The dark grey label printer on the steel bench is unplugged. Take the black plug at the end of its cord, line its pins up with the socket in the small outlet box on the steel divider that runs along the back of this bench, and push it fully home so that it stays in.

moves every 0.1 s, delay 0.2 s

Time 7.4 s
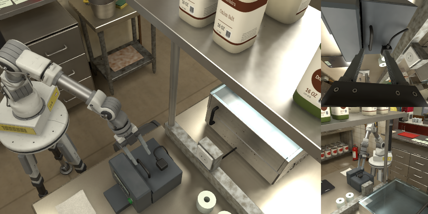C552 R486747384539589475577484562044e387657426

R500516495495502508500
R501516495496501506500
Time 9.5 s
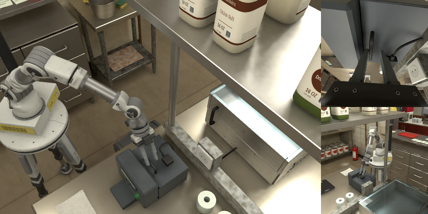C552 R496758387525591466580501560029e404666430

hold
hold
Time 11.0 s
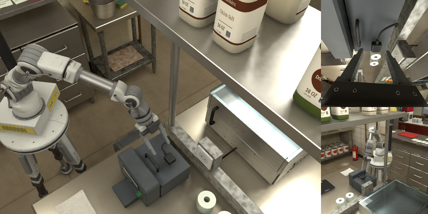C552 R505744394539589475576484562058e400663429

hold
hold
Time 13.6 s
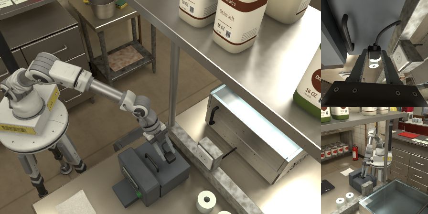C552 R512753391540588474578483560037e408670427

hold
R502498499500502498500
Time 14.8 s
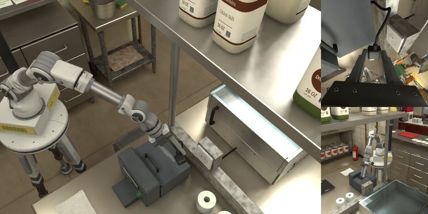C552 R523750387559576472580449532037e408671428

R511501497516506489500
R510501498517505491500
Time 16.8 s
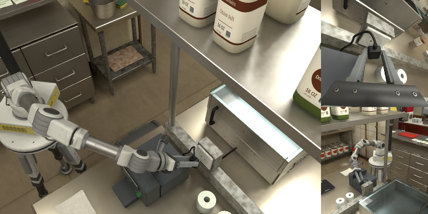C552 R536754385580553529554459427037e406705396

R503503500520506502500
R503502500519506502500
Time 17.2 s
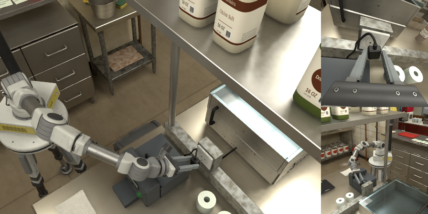C552 R537756385581547536549482415037e408711395

R501501500510503501500
R500500499505502500500
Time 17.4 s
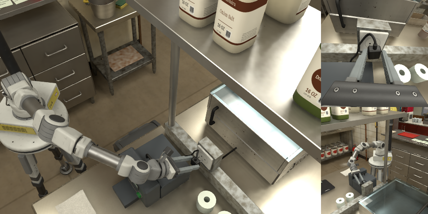C552 R537757385581544539546493411037e409714395

R500499500502501500500
hold
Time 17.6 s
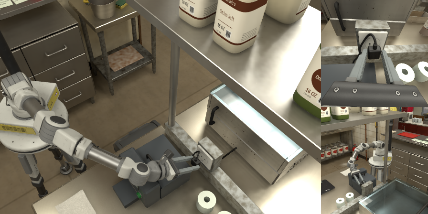C552 R537757385582542540544498410037e409715395

hold
hold
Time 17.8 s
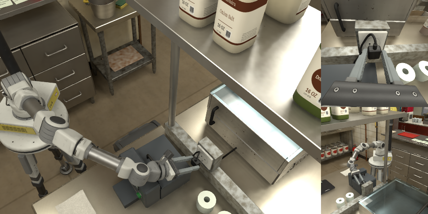C552 R537757385582542540544499410037e409715395

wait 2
R502500501
R504501501501501500500
R504501502
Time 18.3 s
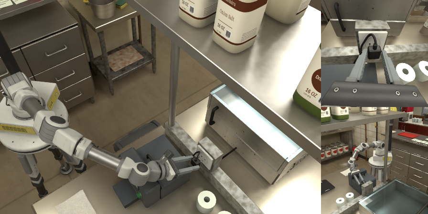C552 R537757385582542540544499410037e409715395

R504500501
R504499502
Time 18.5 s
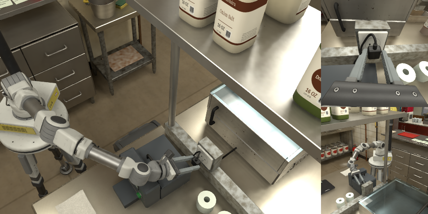C552 R538757386582542540544499410037e410716396

R505500503
R506499504
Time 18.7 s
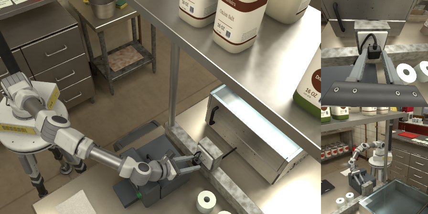C552 R539757386582542539544500410037e410716396

R507499505
R508499507
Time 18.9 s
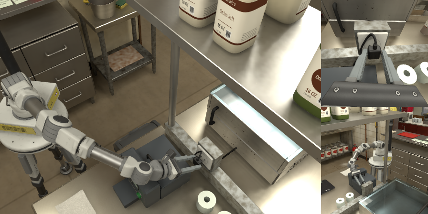C552 R540758387582542539544500410037e411717397

R510499510
R512499513
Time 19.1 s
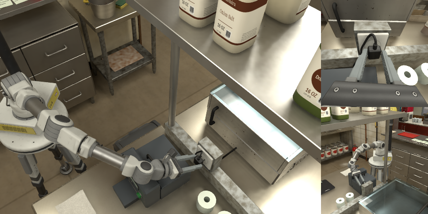C552 R540758387581543540544500410037e412717398

R514499515
R513499516
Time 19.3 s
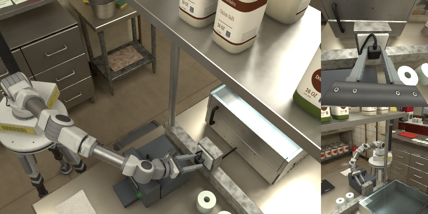C552 R541758388581543539543500410037e413717399

R514499517
R515499518501500498500
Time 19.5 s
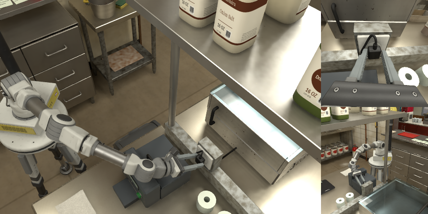C552 R542758389582543539543500410037e414718399

R515499518
hold
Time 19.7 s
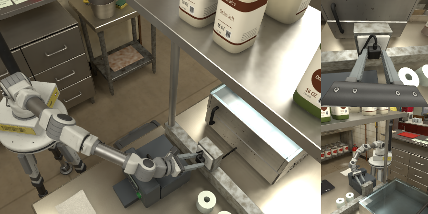C552 R542758389582543538543499410037e414717400

R512499516
R509499512
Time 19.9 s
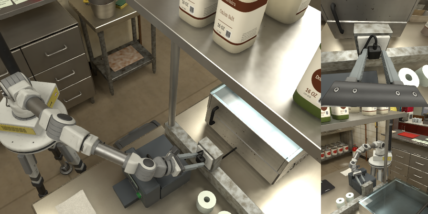C552 R543758389582543538543499410037e414718400

R505499507
R502499503
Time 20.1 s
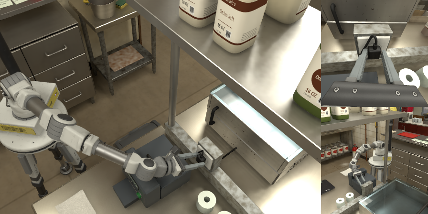C552 R543758389582543538543499410037e414718400

R500499500
R498499499
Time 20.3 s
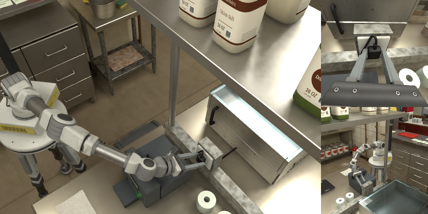C552 R543758389582542539543499410037e414718400

R498499498
hold
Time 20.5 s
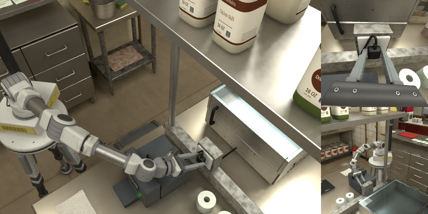C552 R543758389582541539543500410037e414718399

R498498498
hold
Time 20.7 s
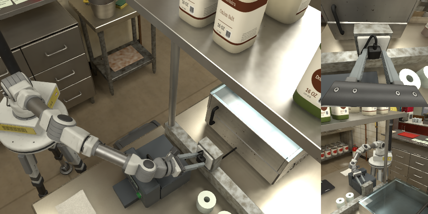C552 R543758389582541539543500410037e414718399

hold
R499498499
R500499500500500500512
hold
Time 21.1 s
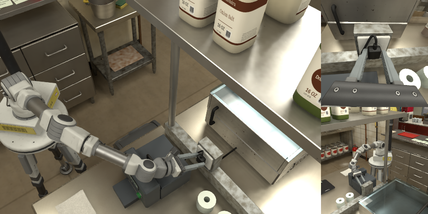C552 R543758389582541539543500410037e414718399

hold
hold
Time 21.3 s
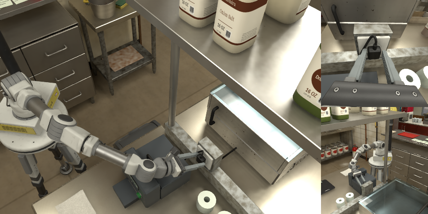C552 R543757389582541539543500410046e414719399

R499501500
R497499499
R493496497
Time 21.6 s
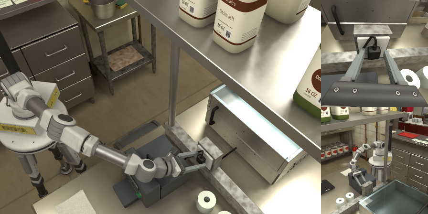C552 R543757389582541539543500410049e414718399

R487490493e484488488
R480485490e477482484
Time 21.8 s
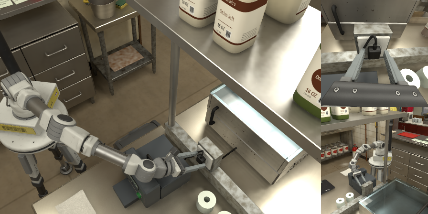C552 R543757389582541539543500410049e413718399

R475478488e472477483
R472474487
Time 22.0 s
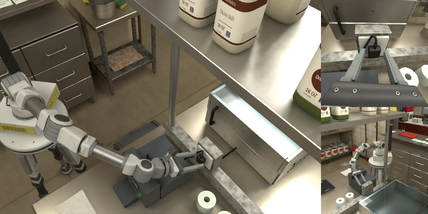C552 R540756388582541539543500410049e411716397

R474474487
R479478490500500501500
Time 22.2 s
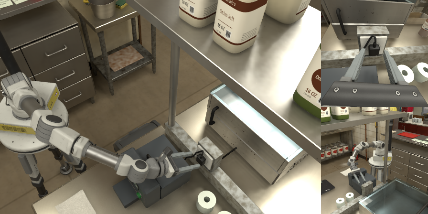C552 R535752386582541539543500410049e405711393

R486484494
R491490496
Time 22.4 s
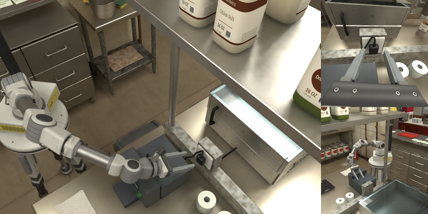C552 R530746383582541539543500410049e400706391

R496495498
hold
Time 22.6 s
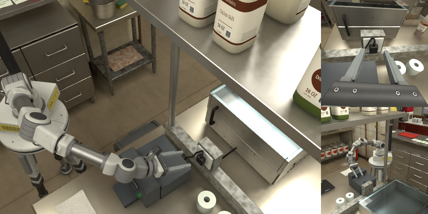C552 R527743381582542539543500410049e397703390

hold
hold
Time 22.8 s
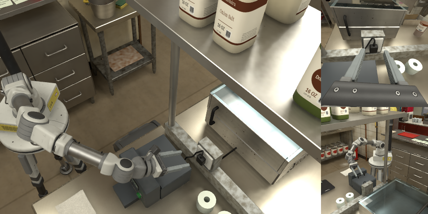C552 R526741381582542539543500410049e396702390

hold
hold
